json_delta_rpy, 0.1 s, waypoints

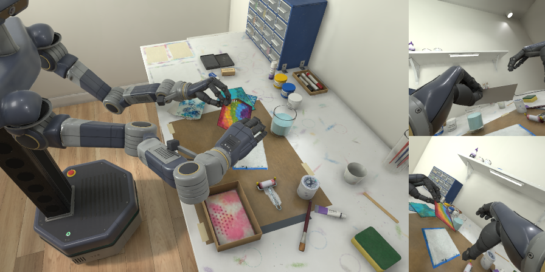R 630 -437 188, 54 42 -73, 65 35 68, 96, tips 15 -16 121, 21 95 125, 4 96 126, -13 97 122, -28 92 108. L 646 -253 165, 60 -73 -31, -41 5 -91, 0, tips 15 -39 124, 21 -50 126, 4 -50 126, -13 -47 122, -28 -49 109. Camera 392 -879 728, 19 66 -73, 96 -28 0

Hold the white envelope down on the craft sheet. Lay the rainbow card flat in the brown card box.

{"right": {"position": {"x": -6.6, "y": 17.7, "z": 13.2}, "rotation": {"roll": 5.1, "pitch": -3.8, "yaw": 5.8}, "grip": 0.79, "thumb": {"thumb_x": 0.0, "thumb_y": 12.0, "thumb_z": 3.0}, "index": {"index_x": 0.0, "index_y": -12.0, "index_z": 0.0}, "middle": {"middle_x": 0.0, "middle_y": -12.0, "middle_z": 0.0}, "ring": {"ring_x": 0.0, "ring_y": -11.0, "ring_z": 0.0}, "little": {"little_x": 0.0, "little_y": -12.0, "little_z": 1.0}}, "left": {"position": {"x": -22.4, "y": 25.0, "z": 25.7}, "rotation": {"roll": -4.4, "pitch": -3.5, "yaw": -6.9}, "thumb": {"thumb_x": 1.2, "thumb_y": -5.8, "thumb_z": -2.0}, "index": {"index_x": -0.3, "index_y": 3.3, "index_z": -1.5}, "middle": {"middle_x": 0.3, "middle_y": 0.2, "middle_z": 0.0}, "ring": {"ring_x": 0.0, "ring_y": -0.5, "ring_z": 0.0}, "little": {"little_x": 0.5, "little_y": -0.5, "little_z": -0.1}}}
